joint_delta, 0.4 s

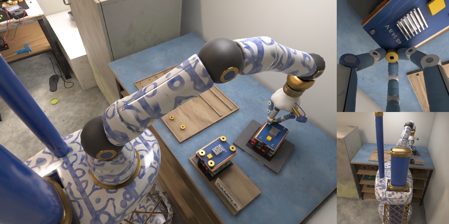R joints 20 52 3 62 -2 66 -141, 626 -193 959, 0 0 -100, -54 84 0, 16, tips 0 -22 147, 16 7 147, -8 6 145. Torso joints 567. Base. Camera 16 -317 1597, 38 48 -79, 79 -61 2

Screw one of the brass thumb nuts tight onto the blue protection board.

R439508377494603509966484t500509496i487495494m506496496 T501 B500500499
